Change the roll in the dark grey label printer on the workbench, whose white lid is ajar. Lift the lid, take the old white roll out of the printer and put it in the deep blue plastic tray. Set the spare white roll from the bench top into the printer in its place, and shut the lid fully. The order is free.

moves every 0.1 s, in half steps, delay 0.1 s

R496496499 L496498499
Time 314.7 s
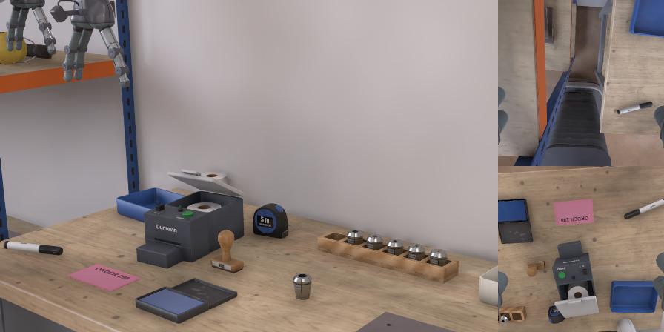C514 R428552626500600500426500567126t500425646i512574647m488574647e384514544 L374548725500600500574500433126t500575645i512426647m488426647e282512719

R497498499
R505504492501500497500
R518514480503502497500
R529526468507502495500
R539542460509502495500
R547556459511502494500
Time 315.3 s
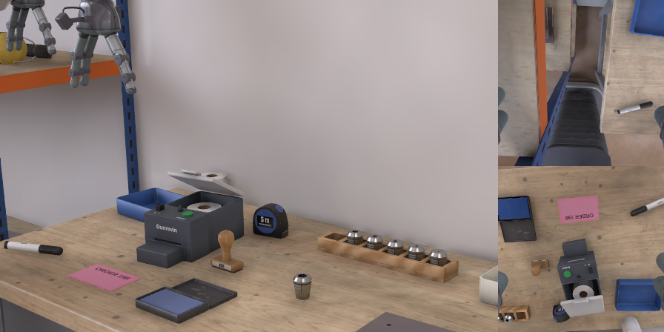C514 R432555623501600502426500568126t500425646i512574647m488574647e385518540 L374548725500600500574500433126t500575645i512426647m488426647e282512719

R548570463510500492500e524574459
R546584475511496490500e529588464
R542596493511492490500e534596471
R535598513511488490500e537596484
R525596533510482488500e540598500
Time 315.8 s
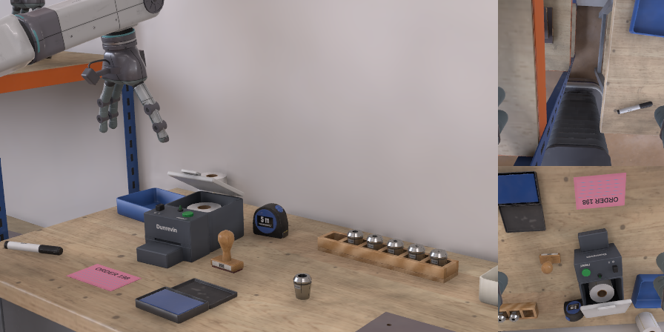C514 R446578614509599514425498566126t500425646i512574647m488574647e391540529 L374548725500600500574500433126t500575645i512426647m488426647e282512719

R514594557510478486500e543598514
R504582575509476484500e543590525
R496570589508474482500e545582537
R489552591508474482500
R483538587509474484500e537560542
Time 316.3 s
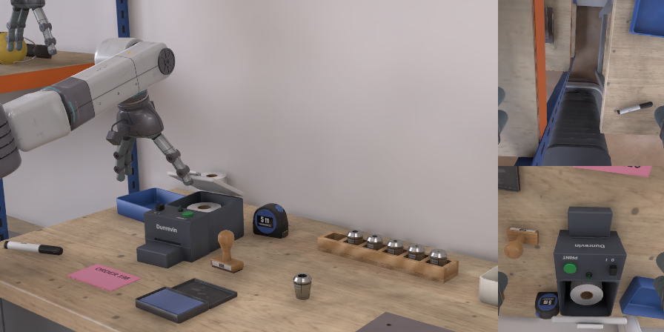C514 R451602631517595525413503549126t500425646i512574647m488574647e402564533 L374548725500600500574500433126t500575645i512426647m488426647e282512720

R479524578507478485500e530544540
R482512562506484487500
R484506544505488490500
R489502521502494495500
R494498507
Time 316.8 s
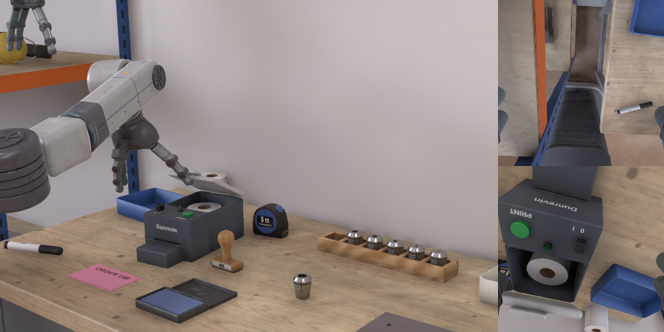C514 R448609651524591534406512532126t500425646i512574647m488574647e408574542 L374548725500600500574500433126t500575645i512426647m488426647e282512719

hold
hold
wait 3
R496494499
R495492498
R496494499
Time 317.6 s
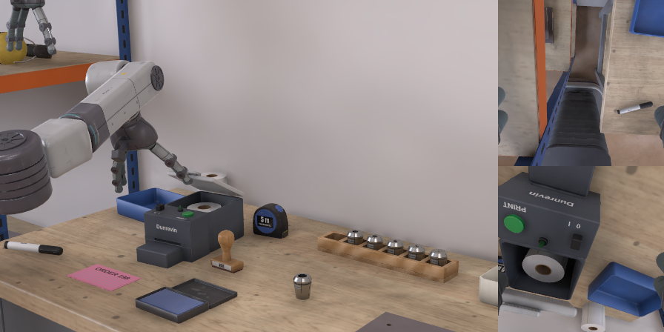C514 R447610652524591535406513531126t500425646i512574647m488574647e409575542 L374548725500600500574500433126t500575645i512426647m488426647e282512719

hold
hold
R503506503t500503500i500497500m500498500
R510518511t500508500i500492500m500492500
R518532519t500512500i500488500m500488500
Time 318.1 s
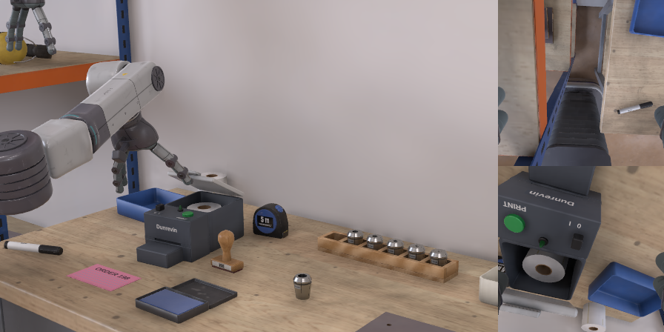C514 R448611652524591535406513532126t500427646i512572647m488573647e409575543 L374548725500600500574500433126t500575645i512426647m488426647e282512719

R522540524t500511500i500489500m500489500
R519528523t500509499i500489499m500489499
R515506518t500507500i500489500m500489500
R513480512498500501500t500505500i500489500m500489500
R513462512496500501500t500505500i500495500m500495500
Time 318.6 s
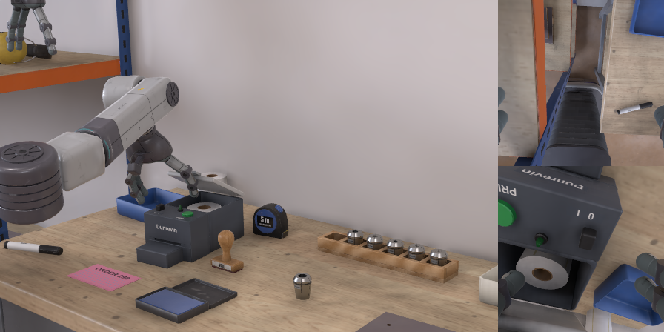C514 R454617658523591534406512531096t500442646i512554647m488555647e412580549 L374548725500600500574500433126t500575645i512426647m488426647e282512719

R520448520492500503500t500506500i500496500m500496500e522508556
R527442533491500505500t500508500i500496500m500496500
R536442546489500506500t500499500i500497500m500497500
R542446557486500507500t500510501i500489500m500489500
R547456566484500510500t500522498i500479498m500479498
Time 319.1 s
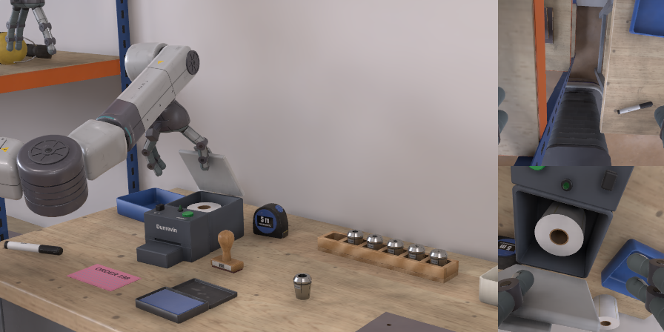C514 R462604666519594527405510530083t500448646i512548647m488548647e418583566 L374548725500600500574500433126t500575645i512426647m488426647e282512719

R547470566486500509500t500534494i500473496m500473496
R538482550489500506500t500497499i500506500m500506500
R524492532492500503500t500483500 L495496498
R511496513496500499500t500474502
Rt500482499
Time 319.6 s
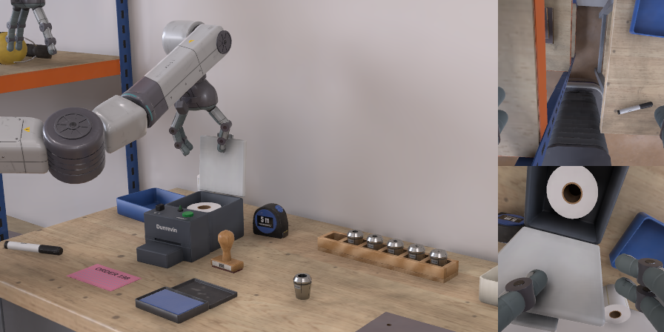C514 R472599680511598517405505529068t500457645i512541647m488542647e421577594 L374548725500600500574500433126t500575645i512426647m488426647e282512719

Rt500489499
hold
Rt500498500
Rt500501501
Rt500504501
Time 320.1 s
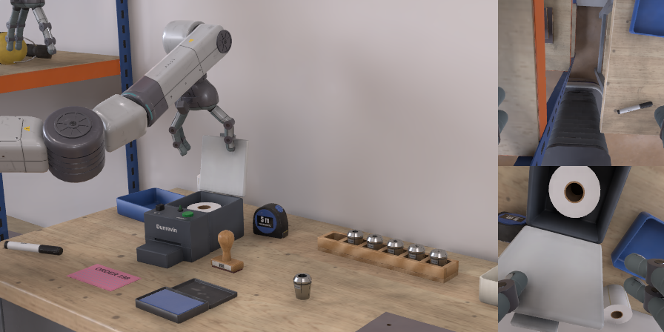C514 R473599680512598517405506529086t500444644i512546647m488546647e421577595 L374548725500600500574500433126t500575645i512426647m488426647e282512719

R498496501t500505501
Rt500506500
Rt500506500
hold
hold
R494500496498496501500
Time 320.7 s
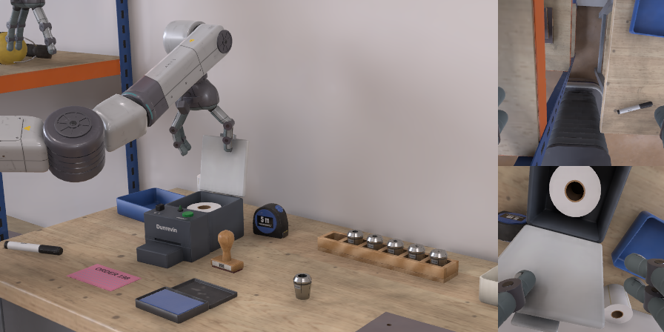C514 R473599680512598517405506529078t500451645i512546647m488546647e421577595 L374548725500600500574500433126t500575645i512426647m488426647e282512719

R493506488496492501500
R494516477494484502500
R491524469490478502500
R491528463488474502500
R491532465489470504500
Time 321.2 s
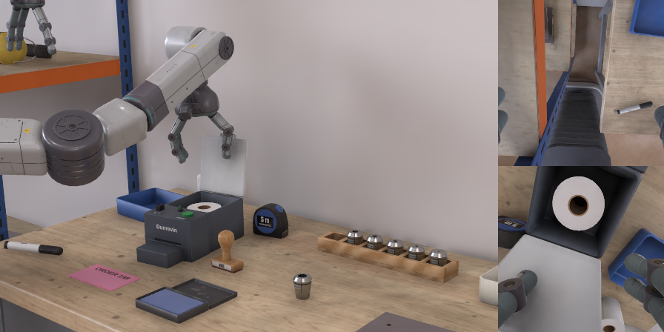C514 R472603675509599513402506518077t500452645i512546647m488546647e421578592 L374548725500600500574500433126t500575645i512426647m488426647e282512719

R497540467487470505500
R499542473487470505500
R501542478489472504500
R500540483491476505500
R500528489493482505500
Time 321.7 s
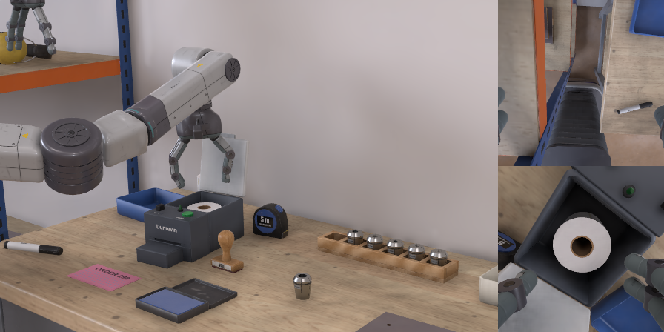C514 R472614667502600503401502490077t500452645i512546647m488546647e421581589 L374548725500600500574500433126t500575645i512426647m488426647e282512719

R500514494496490501500
R497504497497496499500
hold
hold
hold
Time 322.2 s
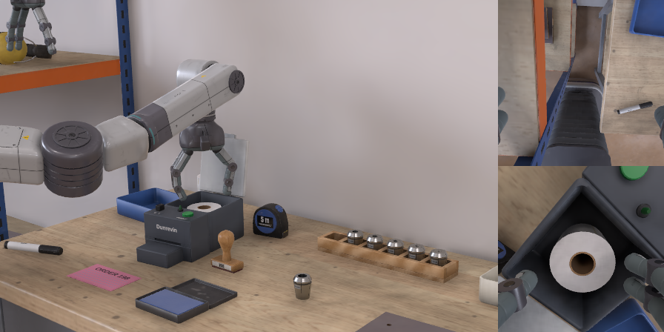C514 R472619665500600500402500481077t500452645i512546647m488546647e421582589 L374548725500600500574500433126t500575645i512426647m488426647e282512719

R497496499
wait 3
R497502499
R497512499
R497526499
R497534499500498500500
R500530500
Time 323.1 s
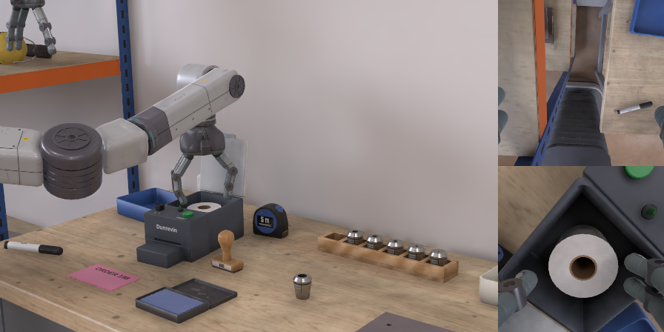C514 R472623665500600500402500481077t500452645i512546647m488546647e420583588 L374548725500600500574500433126t500575645i512426647m488426647e282512719

R502522499
R500514500
R500506500
R498500501
R497498499m500499500
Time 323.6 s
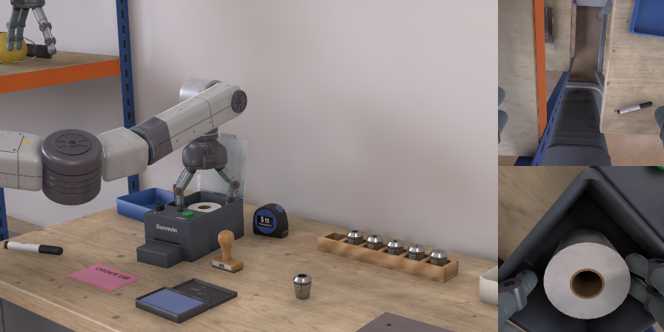C514 R473629665500600500402500480077t500452645i512546647m488547647e420585588 L374548725500600500574500433126t500575645i512426647m488426647e282512719

hold
hold
Rt500502500i500497500m500497500
Rt500504500i500495500m500495500
Rt500504500m500495500
Rt500504500i500495500m500501500
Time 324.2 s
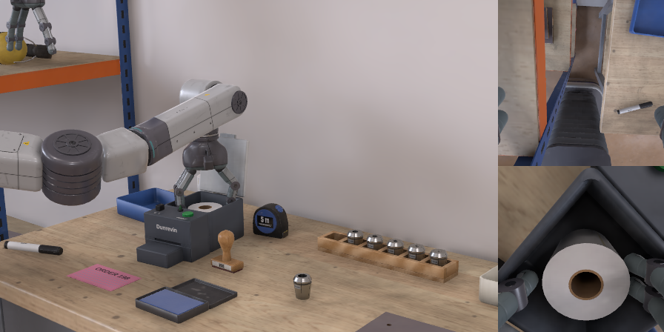C514 R473629665500600500402500480076t500453645i512545647m488546647e420585588 L374548725500600500574500433126t500575645i512426647m488426647e282512719

Rt500505500i500495500m500502500
Rt500505500i500495500
Rt500500501i500499500m500499500
Rt500505500i500496500m500495500
Rt500510499i500492499m500491500
Rt500514498i500489499m500489500
R498494501i500488499m500491499
R496484501t500515498i500487499m500489499
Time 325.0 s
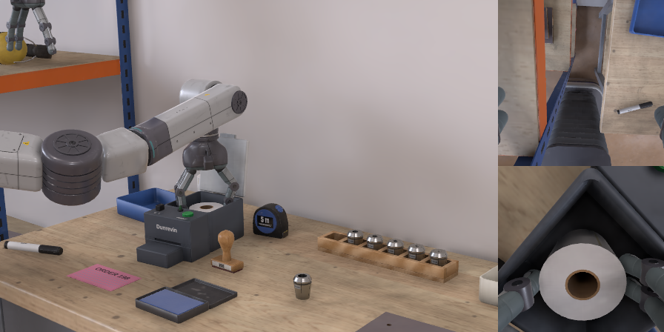C514 R473629665500600500402500480065t500459646i512540647m488542647e420585588 L374548725500600500574500433126t500575645i512426647m488426647e282512719

R496468499
R496442499m500490499
R496418499
R491408503500502500500
R481414507500506500500
